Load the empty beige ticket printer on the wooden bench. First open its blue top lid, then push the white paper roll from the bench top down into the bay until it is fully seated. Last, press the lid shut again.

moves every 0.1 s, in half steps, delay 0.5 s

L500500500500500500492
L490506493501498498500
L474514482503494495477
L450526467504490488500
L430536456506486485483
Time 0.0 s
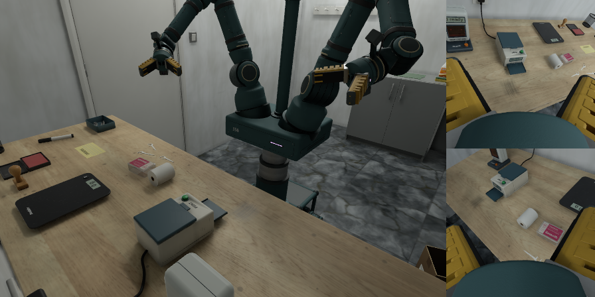C528 R444549486508536407400500491087e492481575 L561540404410531471465487593087e612478488

L419546453507484483500
L413552454508484481482
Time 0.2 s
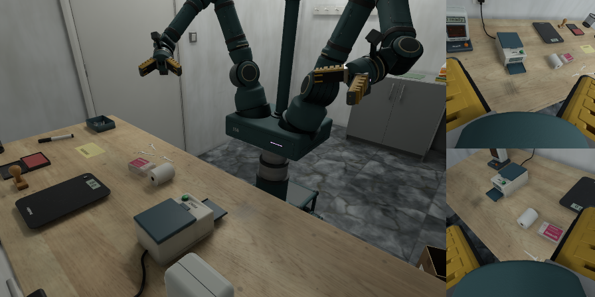C528 R444549486508536407400500491087e492481575 L561540404410531471465487593087e612478488

L409556459509484480500
L409558463509484478482
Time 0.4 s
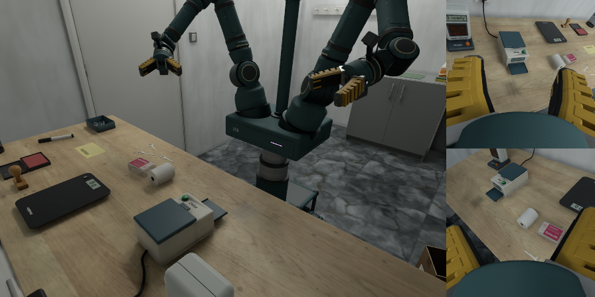C528 R444549486508536407400500491087e492481575 L558542401411534469462486592065e612478486

L408562472509484478500
L407566478509484478486
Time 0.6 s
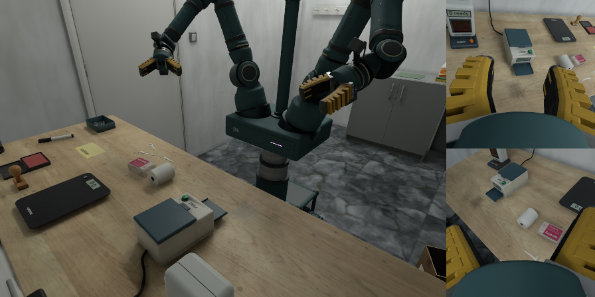C528 R444549486508536407400500491087e492481575 L550546397415540465457487589050e612478482

L421560487509488480500
L438546492508490484500
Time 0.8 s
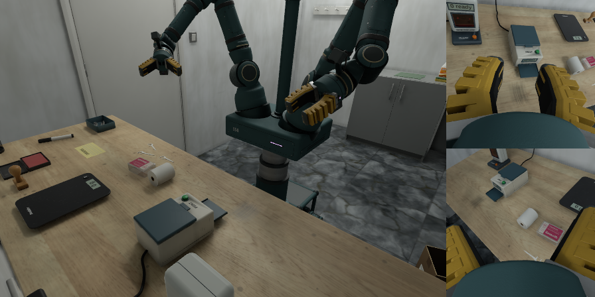C528 R444549486508536407400500491087e492481575 L541552392420546462452487587036e610480474

L454534496507492488500e459514467
L460532499504494488500e447506481
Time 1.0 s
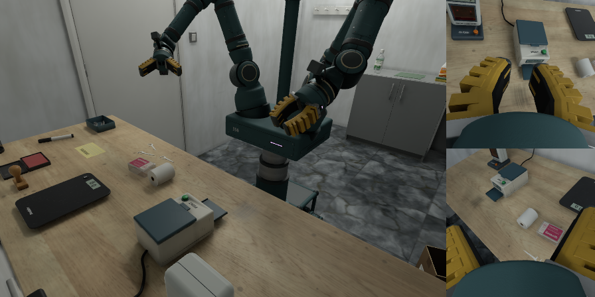C528 R444549486508536407400500491087e492481575 L532558388426554460446488584021e608482467

L457532500504496488491e431500493
L461534502506496489500e422498502
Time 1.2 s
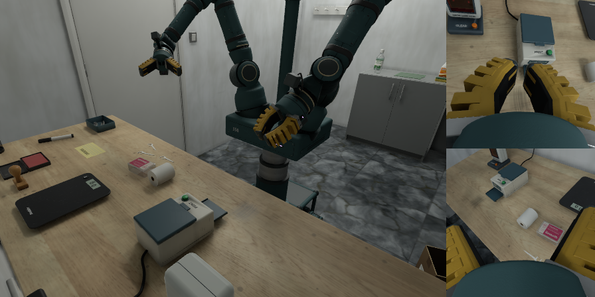C528 R444549486508536407400500491087e492481575 L523565386432560458441490580009e604484458

L462530503504496488500e418498509
L464530504504494488500e417500512
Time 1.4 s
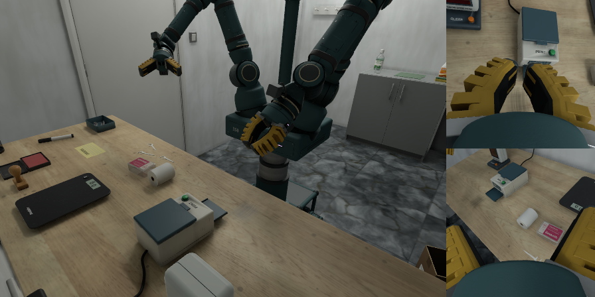C528 R444549486508536407400500491087e492481575 L517569386437565458439490578009e600487452

L461532504504494488500e413502515
L455542508506494485500e390510523
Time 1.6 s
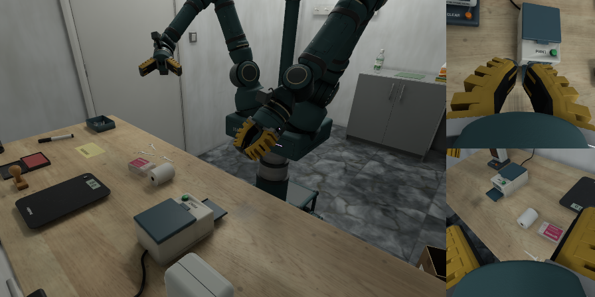C528 R444549486508536407400500491087e492481575 L513573386440568458437492577005e595487450

L444554511508494481500e360520539
L443552513508494481500e359528548
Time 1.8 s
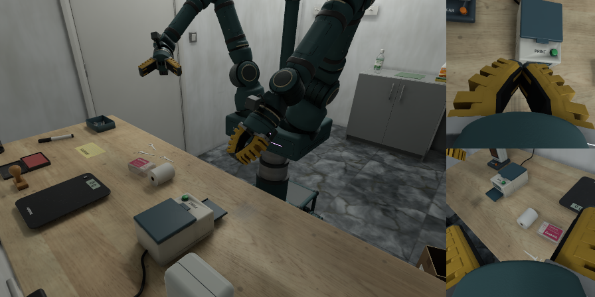C528 R444549486508536407400500491087e492481575 L509576386443571459436493576000e587487450

L455540512506494485500
L477522506502496492500
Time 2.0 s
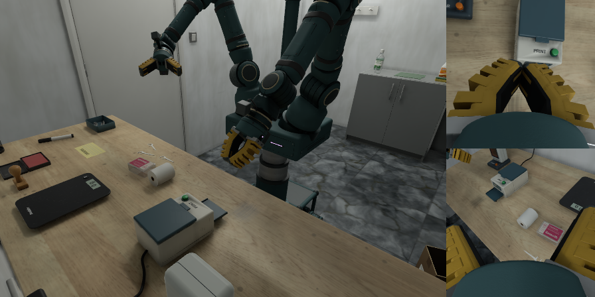C528 R444549486508536407400500491087e492481575 L506579386447574459434494575000e578487451

hold
hold
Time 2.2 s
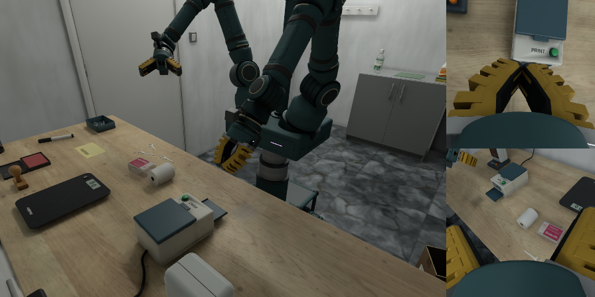C528 R444549486508536407400500491087e492481575 L501584387452578459432496574000e568488453

hold
L497502501501500498500
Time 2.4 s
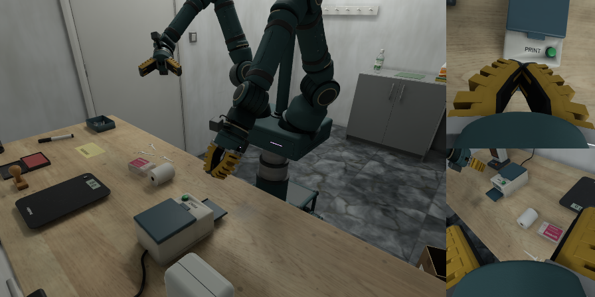C528 R444549486508536407400500491087e492481575 L495589388458582461431499572000e553491458

L496508498506500494500
L491516495513498489500
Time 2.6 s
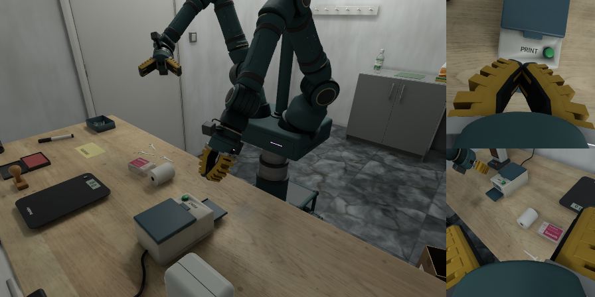C528 R444549486508536407400500491087e492481575 L493591389460583461430500571000e546493461

L486524493520496483500
L482528491525496479500
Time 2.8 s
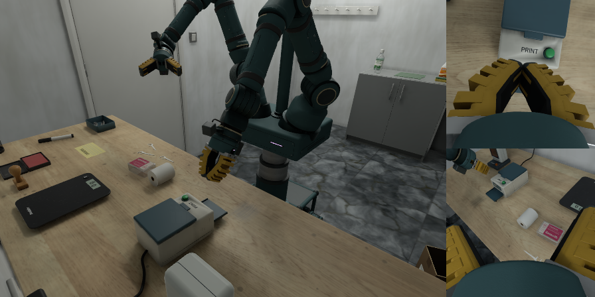C528 R444549486508536407400500491087e492481575 L493591388460583461430500571000e546493461

L483532489528496476500
L483534489530494473500
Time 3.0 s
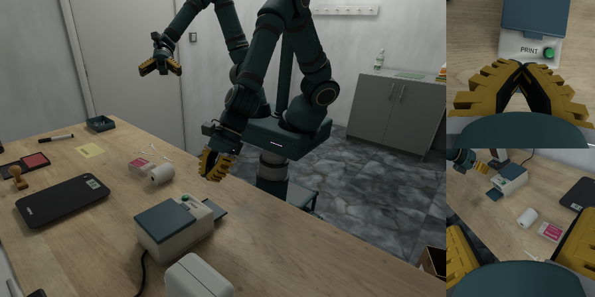C528 R444549486508536407400500491087e492481575 L493591389461583461430500571000e545493461

L481536488529494475500
L482534491529494475500
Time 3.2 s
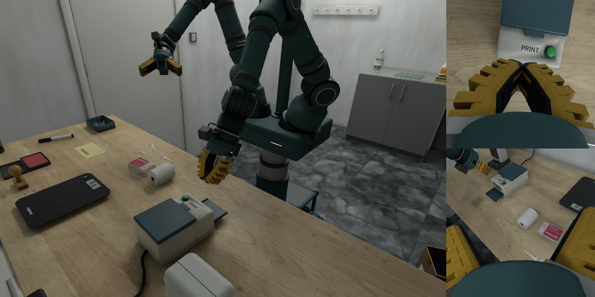C528 R444549486508536407400500491087e492481575 L492593388465587465429499571000e539496463

L487528491525496479500
L489522494517498484500
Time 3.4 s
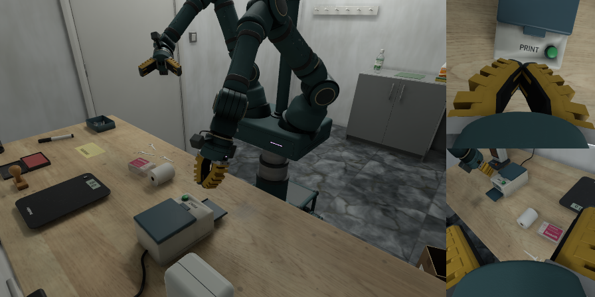C528 R444549486508536407400500491087e492481575 L490596387472592473428498569000e531502465

L493520496511498492500
L495518497
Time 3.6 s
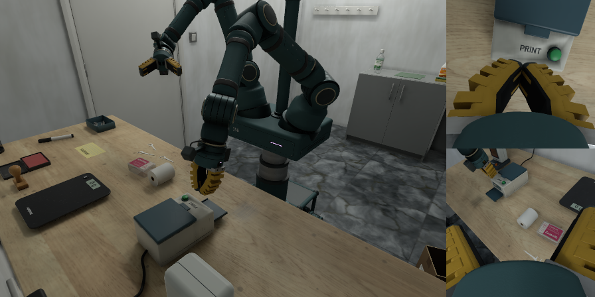C528 R444549486508536407400500491087e492481575 L488599386482597483426498568000e524509464

L494516494
L491512491
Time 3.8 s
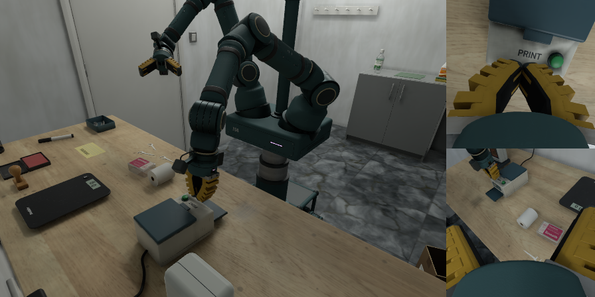C528 R444549486508536407400500491087e492481575 L487603385491599493425498566000e520517461

L493518492500496500500
L495524493500488500500
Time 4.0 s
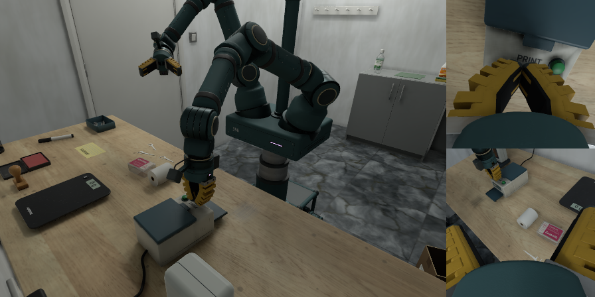C528 R444549486508536407400500491087e492481575 L486605384495600498424498565000e518523458

L496524491501478503500
L496522491505474507500
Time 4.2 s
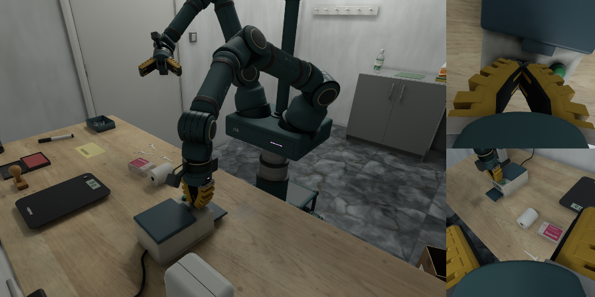C528 R444549486508536407400500491087e492481575 L485607384496600499424497565000e517525456

L497520489511476517500
L497518489514480525500
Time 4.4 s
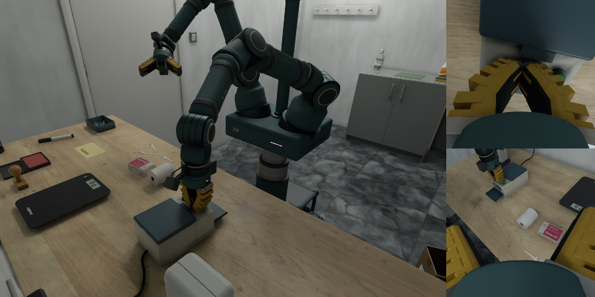C528 R444549486508536407400500491087e492481575 L484608383496600499424497565000e517526455

L498518490515484531500
L498516490516488533500
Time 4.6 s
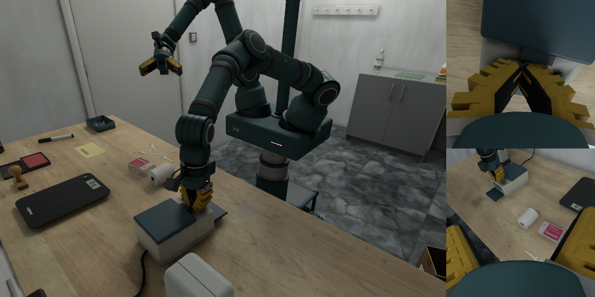C528 R445549487508536407400499491087e492481575 L484608383496600499421498561000e517528455

L500514491517496532500
L502510492514504525500
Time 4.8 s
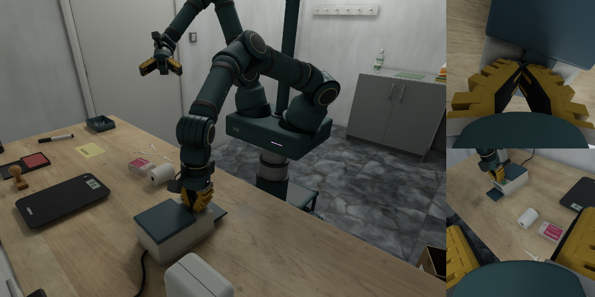C528 R445549487508536407400499491087e492481575 L484608382494600501416495554000e517528454

L504506497504516509500
L504502502494524494500
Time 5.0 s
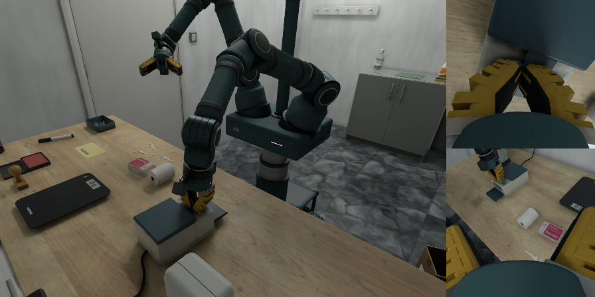C528 R445549487508536407400500491087e492481575 L484607382486599505415485550000e519527452

L502502505483524482500e475502530
L499502506475518478500
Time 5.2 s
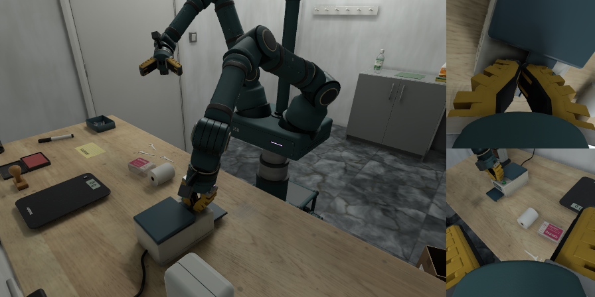C528 R445549487508536407400500491087e492481575 L484607382475596511416473548000e523525448

L496502507467512480500
L494502503464508488500
